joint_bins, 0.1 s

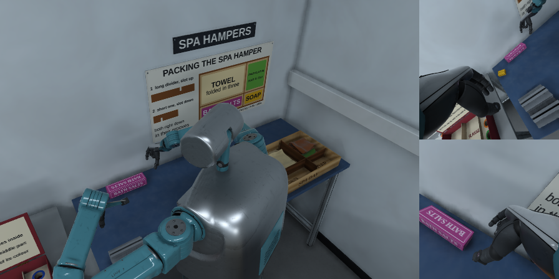R joints 72 48 -88 90 40 -47 88, 594 -238 125, 12 33 -93, 94 -34 0, 49, tips 15 3 124, 15 90 125, 6 43 74. L joints 97 82 -75 141 80 -72 41, 368 259 334, -1 0 -100, -93 36 1, 30, tips 15 -24 124, 21 -69 125, 4 -69 125. Torso joints 381. Base. Camera -303 643 1200, 42 -68 -60, -84 -54 2

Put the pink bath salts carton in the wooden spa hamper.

126 111 131 113 125 126 133 131 128 128 128 128 128 128 128 128 128 128 128 128 128 128 128 128 81 128 128 128 128 128 128 128 128 128 128 128 128 128
